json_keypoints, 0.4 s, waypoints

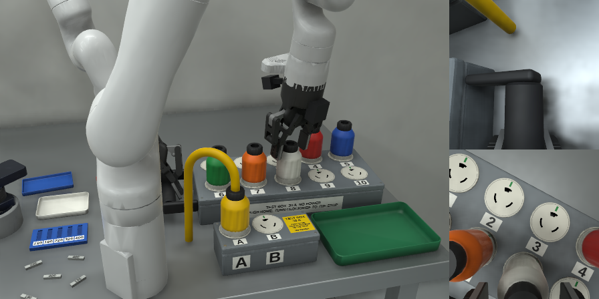R 399 -411 136, 5 16 -99, 96 -28 1, 64. L 249 -221 35, 8 -49 -87, -65 64 -42, 29. Camera -339 -800 557, 71 53 -46, 60 -80 0
{"right": {"points": [393.2, -430.2, 254.9, 359.0, -399.7, 136.2, 439.8, -423.0, 136.8]}, "left": {"points": [239.2, -161.7, 139.0, 233.4, -205.5, 24.9, 264.8, -236.4, 45.5]}}

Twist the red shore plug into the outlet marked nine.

{"right": {"points": [446.8, -426.9, 294.8, 412.7, -395.6, 176.4, 493.1, -420.4, 176.6]}, "left": {"points": [239.6, -160.2, 138.3, 243.0, -212.7, 30.0, 256.1, -225.4, 38.5]}}
